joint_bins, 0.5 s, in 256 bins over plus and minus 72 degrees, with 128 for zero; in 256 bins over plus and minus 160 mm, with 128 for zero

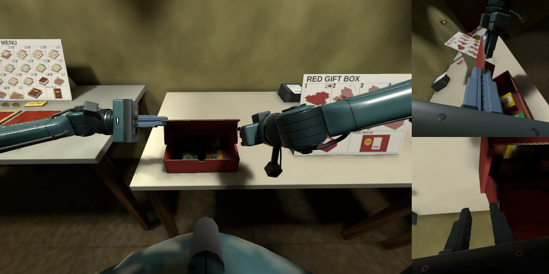R joints 127 40 -128 136 -131 61 95, 456 -127 163, 72 12 -68, -23 97 -8, 26. L joints 89 64 -103 104 7 49 24, 444 116 217, 3 -100 -1, -67 -2 -74, 2. Torso joints 323. Base. Head 0 42. Camera 113 0 457, 74 0 -67, 0 -100 0

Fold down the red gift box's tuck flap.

135 139 133 115 174 115 53 87 121 129 133 130 126 127 102 1 128 128 128 128 128 128
